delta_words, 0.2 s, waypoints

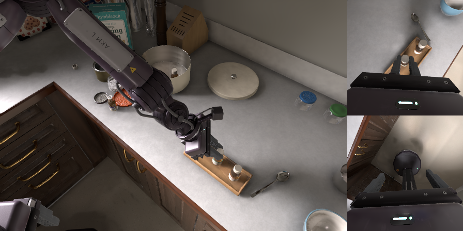R -192 373 19, 0 100 0, 6 0 -100, 110. L 117 576 305, 63 78 -7, -10 0 -99, 20. Camera 645, -1 80 60, 100 1 0

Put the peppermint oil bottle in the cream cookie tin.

R right 0 L right 0 tipaway 0 close 20
